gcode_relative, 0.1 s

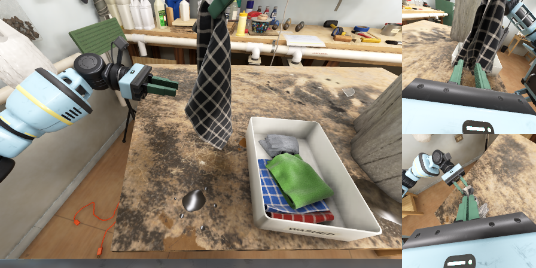R 534 -30 437, 37 59 -72, 85 -53 0, 2. L 565 78 260, -8 -98 -18, -100 8 1, 27. Base. Head 0 47. Camera 184 0 482, 68 0 -73, 0 -100 0

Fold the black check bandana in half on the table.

T1 G91 G1 X0.0 Y0.0 Z0.0 A0.0 B0.0 C0.0 S0.8
T2 G91 G1 X3.1 Y-3.7 Z0.5 A-0.5 B0.0 C-2.5 S26.7
